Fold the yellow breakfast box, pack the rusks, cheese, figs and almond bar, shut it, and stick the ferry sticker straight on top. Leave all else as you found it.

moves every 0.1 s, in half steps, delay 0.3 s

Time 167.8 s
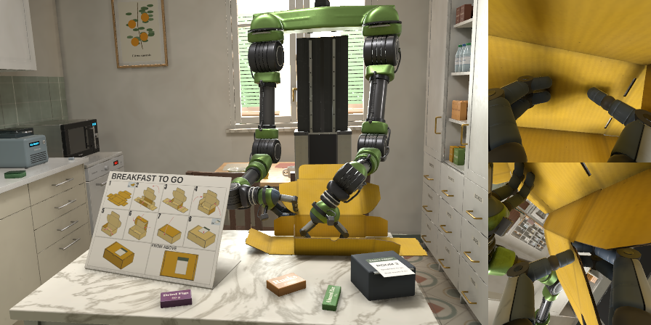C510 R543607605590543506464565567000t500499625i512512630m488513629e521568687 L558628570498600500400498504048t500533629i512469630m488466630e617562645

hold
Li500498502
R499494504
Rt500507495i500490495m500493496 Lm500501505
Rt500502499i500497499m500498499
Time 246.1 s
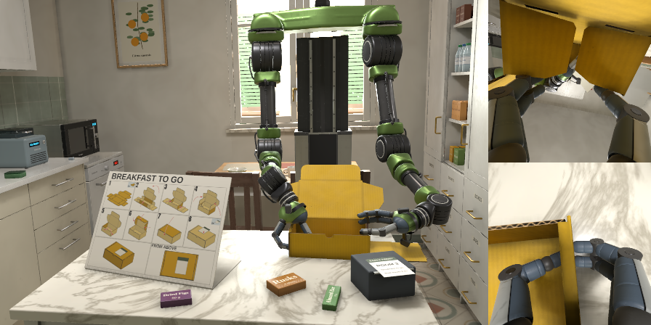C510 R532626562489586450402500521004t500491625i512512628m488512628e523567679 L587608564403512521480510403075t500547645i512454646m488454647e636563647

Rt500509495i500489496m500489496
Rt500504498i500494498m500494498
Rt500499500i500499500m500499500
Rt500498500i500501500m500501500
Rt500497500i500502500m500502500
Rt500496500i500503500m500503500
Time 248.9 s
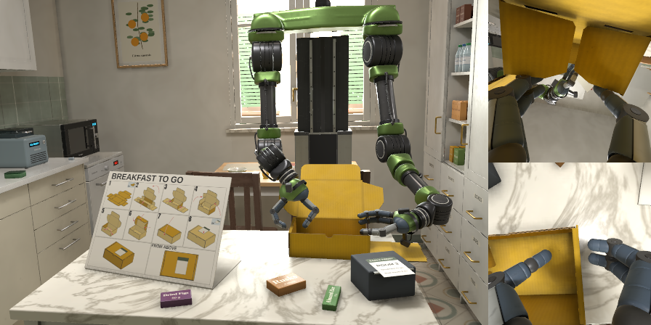C510 R535608565498592461402506520049t500467630i512532630m488533631e523567677 L587608563403512521480510403074t500546646i512454646m488454647e636564647

R527478530538494473500
R518484521527496482500
hold
hold
hold
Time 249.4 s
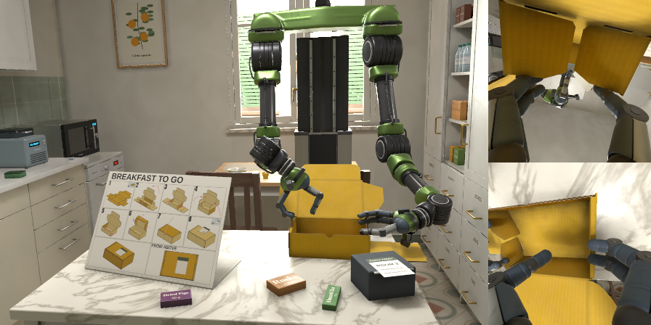C510 R543602573520597490404522520049t500467630i512532630m488533631e522564667 L587608563403512521480510403074t500546646i512454646m488454647e636564647

hold
R499502501
R497516500
R496528499500498500500
R496536499
R496534499
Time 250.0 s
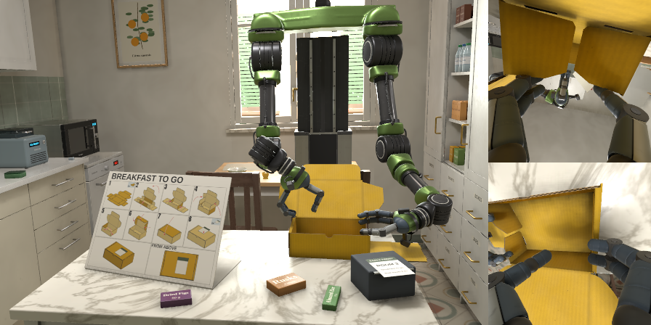C510 R543601574523597495405524520049t500467630i512532630m488533631e521564665 L587608563403512521480510403074t500546646i512454646m488454647e636564647

R497528500499498499500
R499522501 L499504504
R499518501 L499498504
R500518503500500500500 L501488504
R500518503i500501501 L508478503
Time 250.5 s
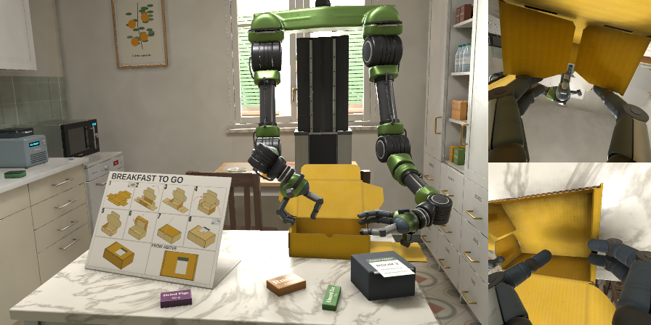C510 R543607573523597495405524519049t500467630i512532630m488533631e521564665 L587608563403512521480510403074t500546646i512454646m488454647e636564647

R501514501i500502502m500502502 L518470499
R501506501i500503503m500503503 L527466496t500501500i500499500m500499500
R501498501m500503504 L531468495497502500500
R501490501i500504504m500504504 L535478502484504499500
R501482501i500504503 L538486510468506493500
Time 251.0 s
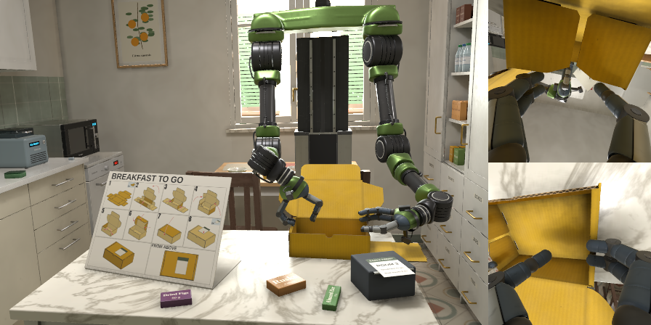C510 R542609573523597495405523519046t500467630i512530628m488530628e521564665 L589605564403512521480510403075t500547645i512454646m488454647e636564648

R501468504 L547492521446510488500
R503456506499496496500i500501500m500501500 L558492527429512483500
R511454511490484490500i500499499m500499499 L565494529417512481500
R523462517483472483500 L569496524411510481500
R531478520479462479500i500498499m500499499 L568498517410506480500
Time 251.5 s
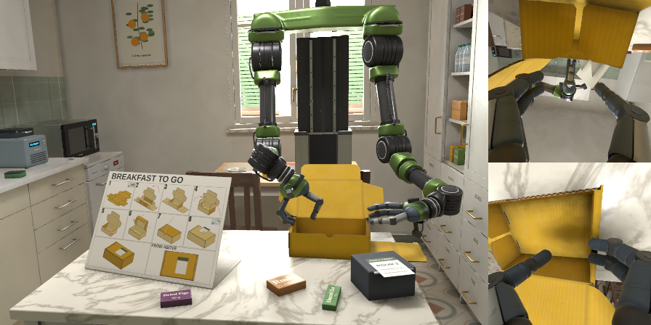C510 R543606573523597495405524519050t500467630i512534632m488534632e521564665 L596602564404519522477496403077t500548646i512454646m488454647e637564650

R534488520477458477500i500499499m500499499 L568500512410504480500
R530494519480462480500 L565502506410502480500
R523496514483470483500 L564500502408500481500
R514498511 L561498499408498481500
L559494497411496481500
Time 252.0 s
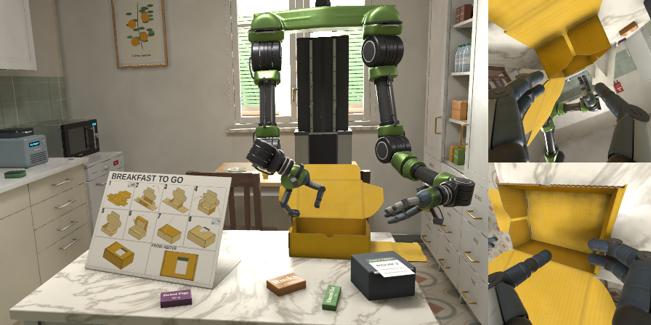C510 R547599576535593491406535498049t500467630i512532631m488532631e521564666 L610601568410542508468445423077t500548646i512453646m488454647e639566656

L551492497422494484500
L540492497439494487500
L524496499462496493500
hold
hold
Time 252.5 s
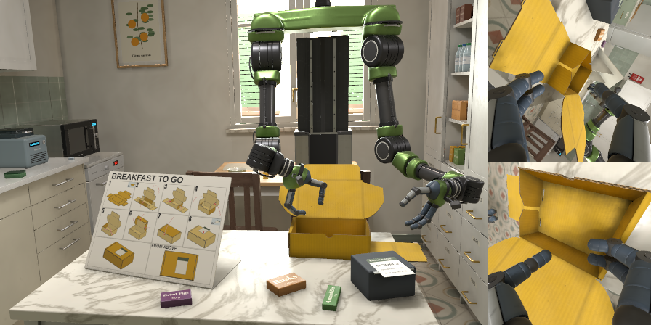C510 R551599578543590489410541483048t500467630i512532631m488532631e521564666 L623601567416549477459415468077t500548646i512453646m488454647e640566660

hold
hold
hold
hold
hold
L499498501
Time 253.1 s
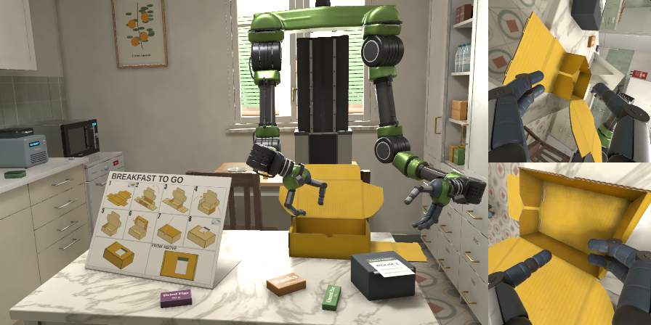C510 R551599577543590489410541483048t500467630i512532631m488532631e521564666 L626601566418547467457412482077t500548646i512453646m488454647e640566661

hold
hold
R497498503 Lt500502500i500498500m500498500
Lt500509501i500492501m500491501
Lt500514502i500482502m500485502
R500500503 Lt500520501i500481501m500477500
Lt500518499i500481499m500484499
Lt500513498m500488498
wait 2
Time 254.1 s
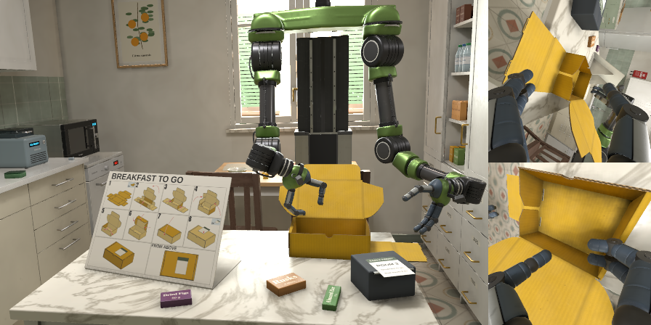C510 R550599578543590489410541483048t500467630i512532631m488532631e521564666 L626601566418547467457412482113t500565647i512435648m488434648e640566661

hold
Lt500501500 B501504498
B506515491
B512530482
B517541474
B519547471
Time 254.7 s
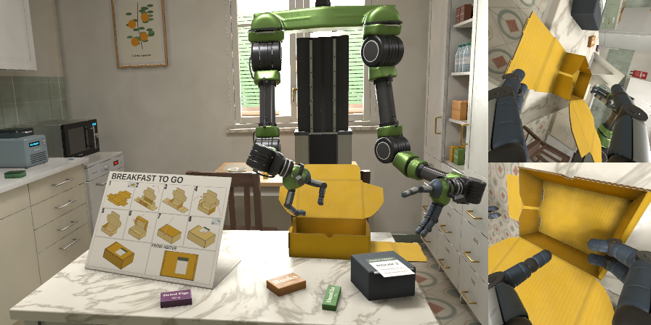C510 R550599578543590489410541483048t500467630i512532631m488532631e521564666 L626601566418547467456412482126t500575645i512426647m488426647e640566660

B518546472
B515538477
B509524485
hold
hold
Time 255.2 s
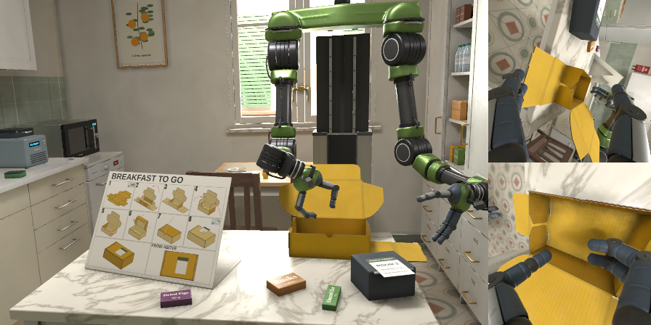C510 R559599568541590485409540491048t500467630i512532631m488532631e537564660 L634601550415547475455412486126t500575645i512426647m488426647e655566643

hold
hold
hold
hold
hold
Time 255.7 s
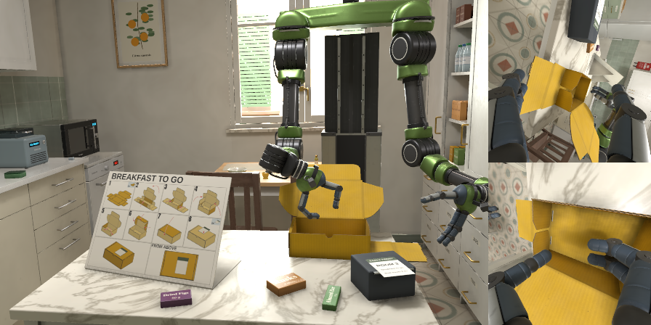C510 R559599567541590484409541494048t500467630i512532631m488532631e541564659 L633600547415547477454412488126t500575645i512426647m488426647e659566639

hold
hold
hold
hold
hold
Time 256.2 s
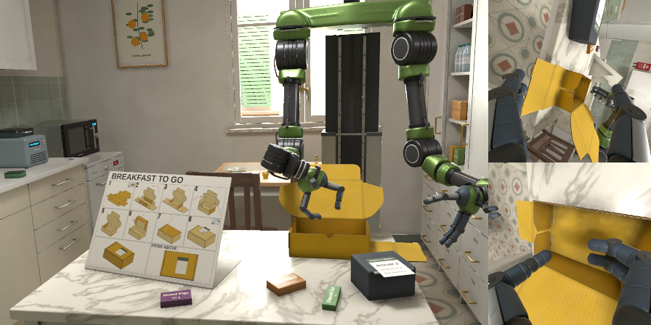C510 R561599566541590484409540494048t500467630i512532631m488532631e541564658 L635601546415547477455412487126t500575645i512426647m488426647e659566638

R501524501 Lt500498500i500502500m500502500
R500550503 Lt500490500i500510500m500510500
R500580503 Lt500488500i500511500m500512500
R499596501 L499500504t500489500i500511500m500511500
R499596501 L496516504t500489499i500510499m500511499
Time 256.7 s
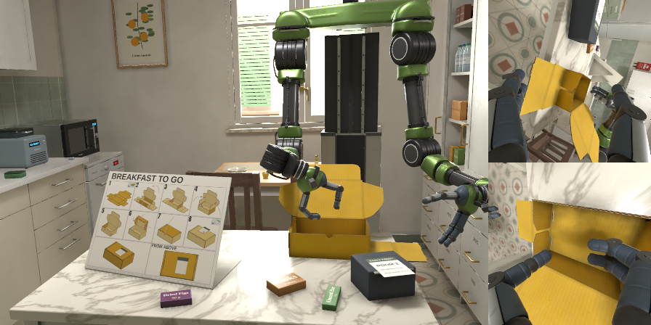C510 R561600566541590484409541494048t500467630i512532631m488532631e541564658 L634601546415547477455412487126t500575646i512427647m488427647e659566638

R499586501 L493534501499498501500t500497500i500502500m500502500
R499566501499502501500 L490550501t500486501i500510501m500510501
R499550501 L489556503499498504500t500499500i500501500m500501500
R499538504 L489560503499498504500t500488500i500509500m500510500
R499532504 L486558503499496504500t500502499i500500499m500499499
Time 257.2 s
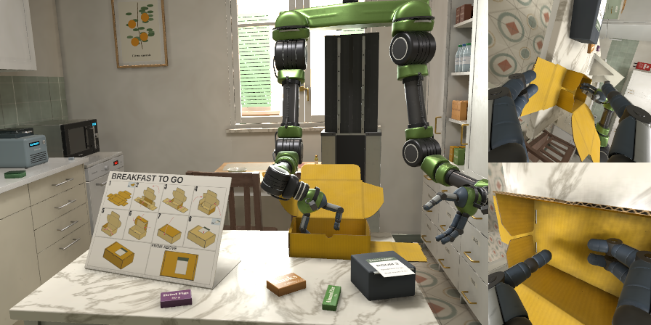C510 R561618566541590484409541494048t500467630i512532631m488532631e541564657 L634603546415547477455412487098t500558645i512443647m488444647e659566638

L479552504499496504500
R501516504 L467544510497498506500
Rm500503502 L455528511496500510500
L446512514496500513500
Rm500504503 L441494514496500513500
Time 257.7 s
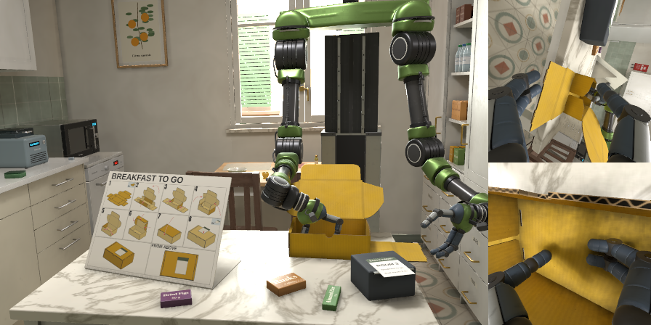C510 R560625566540590483408540494047t500467630i512532631m488530629e541564657 L631615546414544475458410487088t500553646i512447647m488448647e660565634

L442484515496500513500
Rm500505504 L445478515496500513500
Rm500506504 L449476514496500513500
Rm500506505 L453474512497500511500
Rm500507505 L456472512497500511500
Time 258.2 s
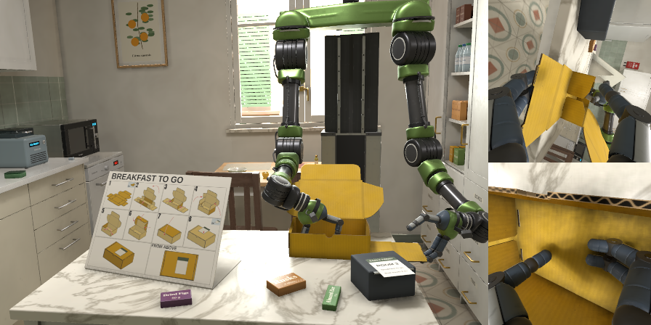C510 R560625566538591483408538495047t500467630i512532631m488529629e541564657 L621617549411536473466407490091t500555645i512446647m488446646e658566635

Rm500507505 L456476515497500511500m500501501
Rm500508505 L456476515497498511500
L462472515496498516500m500502501
Rm500509505 L466464514494498520500
Rm500510505 L469456514491500528500
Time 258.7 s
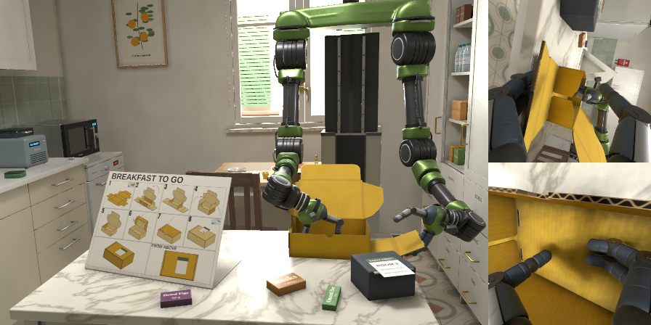C510 R560625566538591484408538495047t500467630i512532631m488529629e541564657 L611612551408528473473404492092t500555645i512446647m488445646e656567640

L467454515489500534500m500504500
Rm500511506 L463458517490500535500
L460466517490500532500m500504500
Rm500512506 L460474514494500525500m500504501
L463480511496500518500
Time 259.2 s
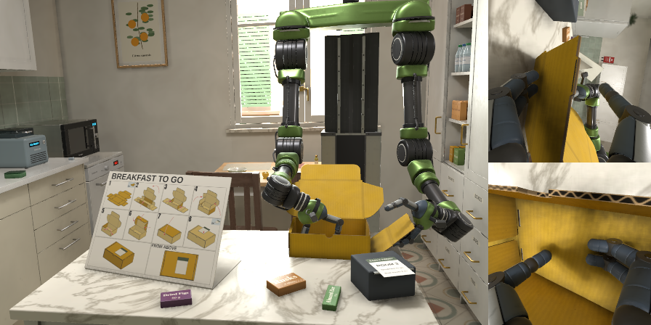C510 R560625566538591484408538495047t500467630i512532631m488529630e541564656 L604604554405513471487401497092t500555645i512446647m488444647e654567642

Rm500513506 L474488508m500505501
hold
Rm500514506
hold
Rm500515506
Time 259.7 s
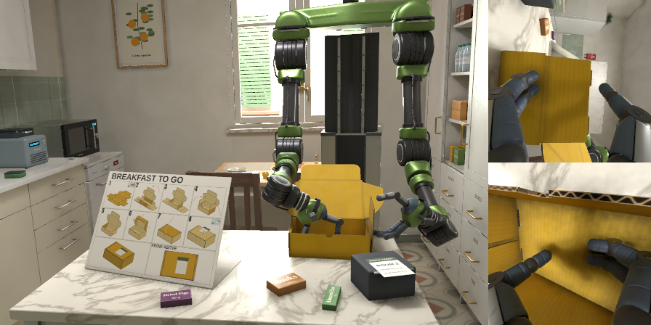C510 R560625566539591484408538495047t500467630i512532631m488530630e541564656 L597599557404496471504400501091t500555645i512446647m488446647e653567641

Lm500503500
L497500500t500491500i500509500m500508500
Rm500516506 L499502499t500488496i500512497m500511497
L499506499t500488495i500512495m500512495
Rm500517506 L499508499t500487486i500513487m500513489
R501514504499500493500 L499508499t500491492i500507494m500508494
R501512504499500487500m500518506 L497508500t500494499i500504499m500505499
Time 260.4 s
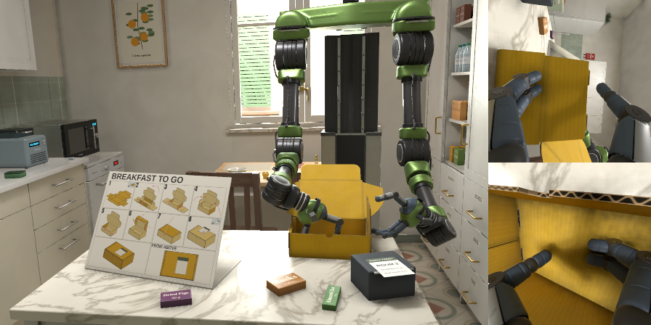C510 R560625566539591484408538495047t500467630i512532631m488530630e541564656 L596599557404495471505400501078t500548645i512453646m488452646e653567641

R500512503497500483500 L496508499500502497500t500495499i500503499m500504498
R500512503497500483500m500518506 L492508497501504493500t500495498i500505498m500504498
R500512503496498482500 L486506494503506489500t500495496m500503497
R501512504496498482500m500518505 L484504493504508487500t500497498m500502499
R501514504497498483500m500518505 L482506493506510483500t500497498i500502498m500502499
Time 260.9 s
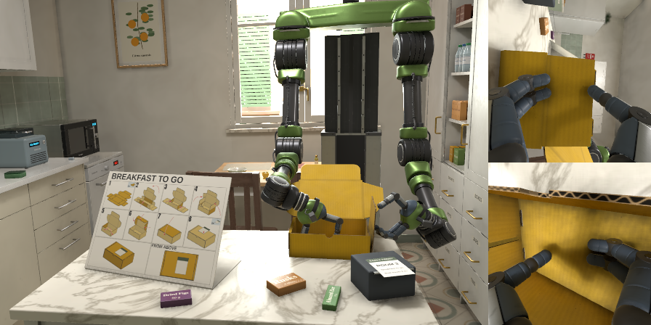C510 R560625566542589483409541495048t500467630i512532631m488531630e541564656 L596600557404495472505400501051t500534636i512465638m488466638e653567639

L480506491506510480500t500497498i500503498m500502499
L479508493506514475500t500497498i500503498m500502499
L477508491506516466500t500505498i500497496m500496496
L476510493506520460500m500494496
Rm500517504 L477510494506520460500t500506499m500494496
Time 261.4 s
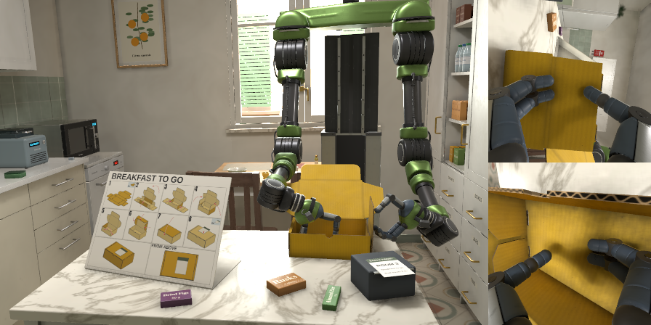C510 R560624566548586482412547494048t500467630i512532631m488532631e540563656 L593602556403505477495400499039t500528632i512471635m488472634e652567639

L480510497504520456500t500504499m500498499
L482510498503522449500
L482510501500524441500t500502500
L482510501498524435500
L480512503498524432500
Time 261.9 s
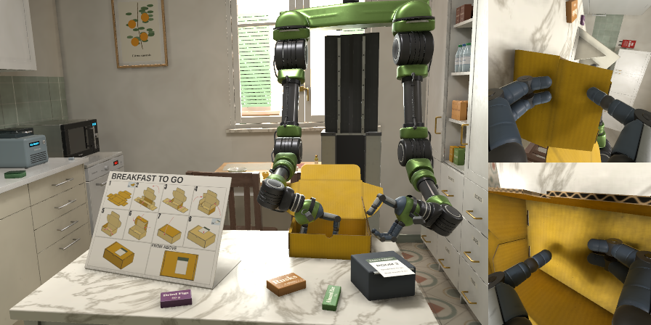C510 R560624566548586482412547494048t500467630i512532631m488532632e540563656 L589604555405531491469405497048t500533629i512468631m488467630e652566638

L480512500496524431500t500499500
L482518501498520429500
Rm500516503 L483522500495516429500
L486530503493510431500t500498501
L489532500492506435500
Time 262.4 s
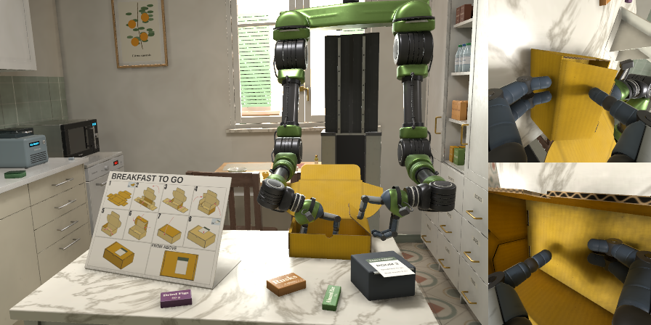C510 R560624566548586482412547494048t500467630i512532631m488532631e540563656 L586608556427569505432427507050t500535629i512468631m488468630e651566635

L493528501493502450500
L497520500495500469500
hold
R503516503 L499504499
hold
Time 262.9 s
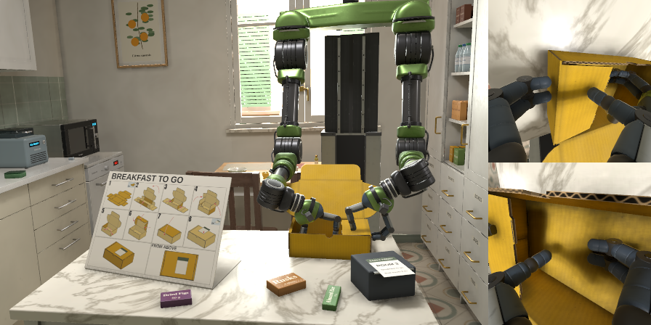C510 R560624566548586482412547494048t500467630i512532631m488532631e540563656 L584614556466594506407466515048t500533630i512468631m488468630e646565632

hold
R501498504 L497508500499500490500i500505500m500504500
R501478504m500515503 L497514500497500480500i500512500m500512500
R500446503 L497520500496500470500t500495498i500503499m500503499
R494414503m500510502 L499520501493500470500i500499499
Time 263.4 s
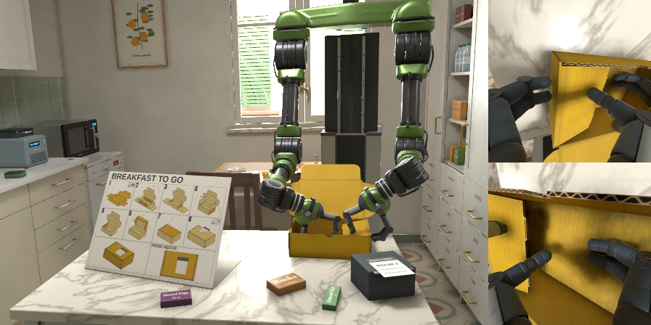C510 R560624566548586482412548494049t500467630i512532631m488532631e540563656 L584615556472596504405472516048t500533630i512468631m488468630e646565632

R484388501m500495499 L503524503482502479500t500492498i500499499m500499500
R470378501m500488497 L510528501469502489500t500495500m500501500
R443390494m500488497 L516528499458504494500
R419410490m500492498 L518526496453502496500t500498500i500502500m500502500
R414436487m500496499 L517524492451500495500t500498500i500502500m500502500
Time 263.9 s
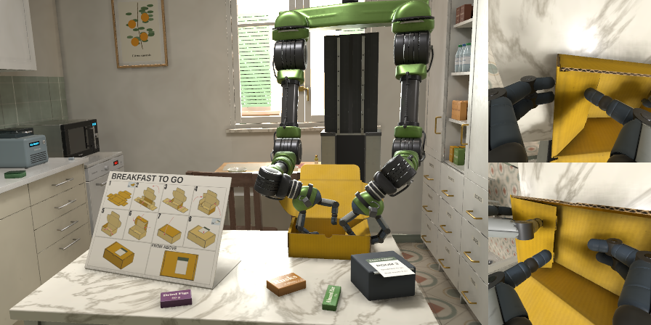C510 R559610566550584482414550493054t500467630i512532631m488543634e540564658 L584619555488599498402489517038t500527628i512472630m488472630e644565632

R424458488 L516522487451498495500i500502500m500502500
R451476493 L511520486452498500500i500502500m500502500
L510520487456498501500t500498500i500502500m500502500
L507516493469500503500t500497500i500503500m500502500
Lt500497500m500503500
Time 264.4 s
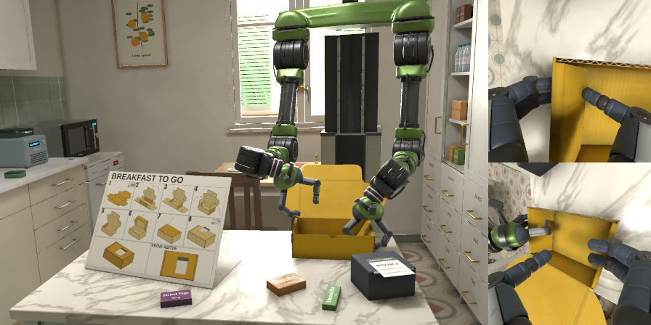C510 R544594564551584482414551493049t500467630i512532631m488532631e535562653 L587623553491594467402498520033t500525628i512475630m488475630e649567644

Lt500496499i500503499m500503499
Lt500496499i500504499m500504499
Lt500496499i500504499m500504499
Lt500496499i500505499m500504499
Lt500495499i500505499m500505499
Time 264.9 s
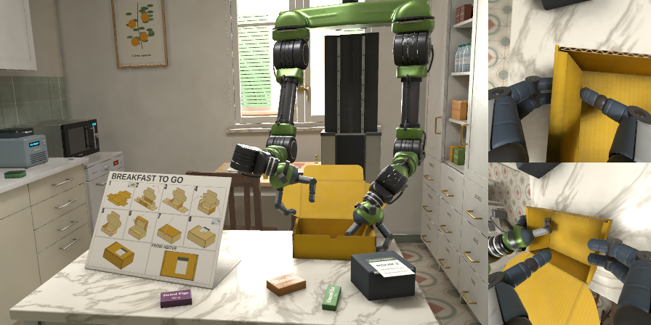C510 R542593564551584482414550493049t500467630i512532631m488532631e533561651 L588626551490587451402500520027t500521627i512477629m488477629e652568650

R500500503 Li500505499
Lt500494498i500506499m500506499
L500500500t500493497
Li500507498m500507498
Lt500492497
Li500508497m500508497
Lt500491496i500508497
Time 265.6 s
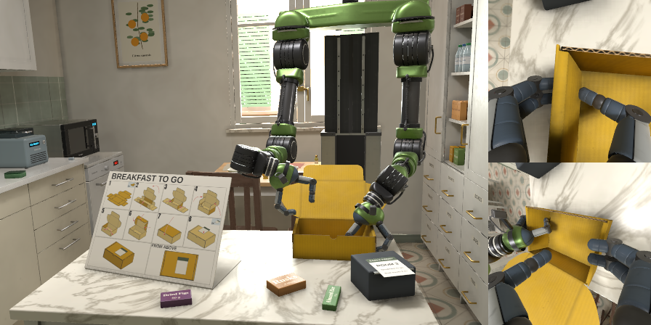C510 R542593564551584482414550493049t500467630i512532631m488532631e533561651 L588626551490587451402500520023t500519627i512479630m488479630e652568650

hold
Lt500490496i500509497m500509497
hold
Lt500490495i500510496m500510496
hold
Lt500489494i500511496m500511496
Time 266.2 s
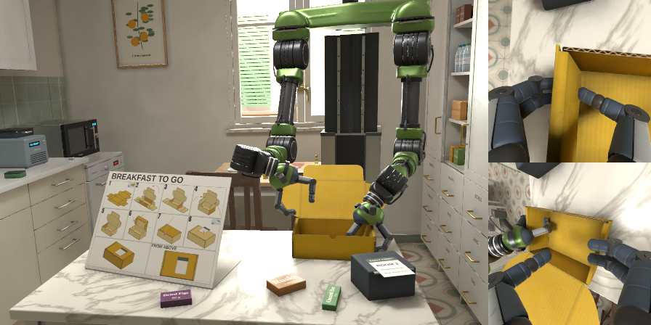C510 R542593564551584482414550493049t500467630i512532631m488532631e533561652 L588626551490587451402500520020t500518627i512480630m488480630e652568650

hold
Lt500488493i500512495m500511495
hold
hold
Lt500487493i500512495m500512495
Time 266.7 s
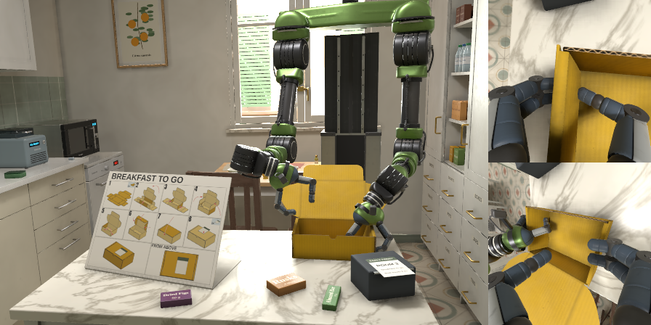C510 R542593564551584482414550493049t500467630i512532631m488532631e533561652 L588626551490587451402500520019t500518627i512481630m488481630e652568650

hold
Lt500487493i500511495m500511495
Lt500488494i500511496m500511496
Lt500491496i500509497m500509497
Lt500490496m500510497
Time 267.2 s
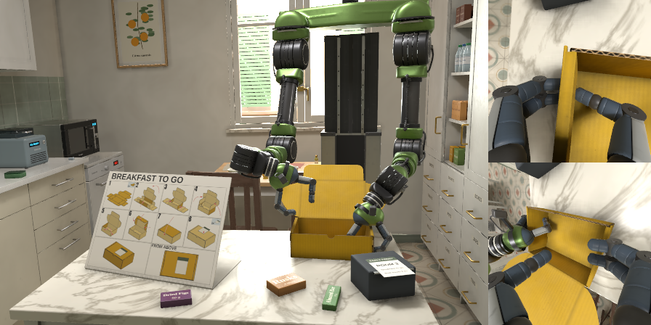C510 R542593564551584482414550493049t500467630i512532631m488532631e533561652 L588626551490587451402500520010t500513625i512486628m488485628e652568650

R501498501 Lt500489495i500510496m500510496
L501506501t500489494m500511495
L501514501t500488493i500511494m500512494
L501522501
L501528501
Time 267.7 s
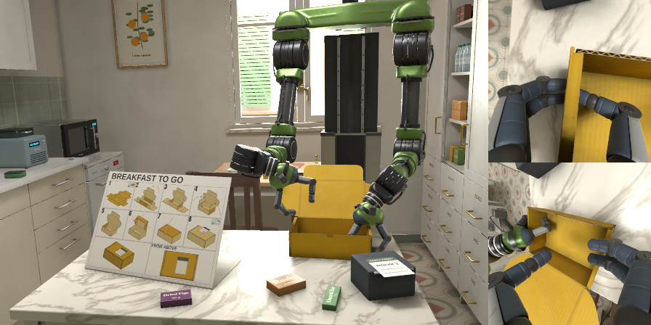C510 R542593564551584482414550493049t500467630i512532631m488532631e533561652 L588626551491587451402500520004t500510626i512489629m488488629e652568650

L501530501
hold
hold
hold
Lt500493496i500507498m500507498
